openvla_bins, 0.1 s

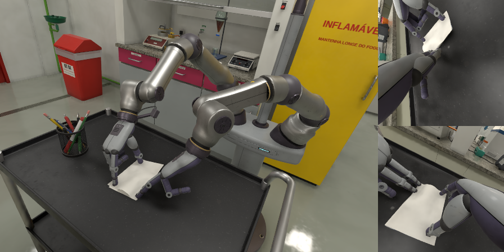R -197 137 661, 11 90 42, -52 41 -75, 62, tips 20 -4 137, 28 111 138, 6 36 99, -11 31 88. L -20 205 577, 13 98 16, 98 -10 -18, 36, tips 61 -114 82, 34 -163 100, 6 -172 108, -10 -25 88. Camera 1340, 11 -85 -51

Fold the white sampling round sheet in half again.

128 128 128 128 128 128 150 128 128 128 128 128 128 128 128 128 128 128 128 128 128 128 128 128 128 82 128 128 128 128 128 128 128 128 128 128 128 128
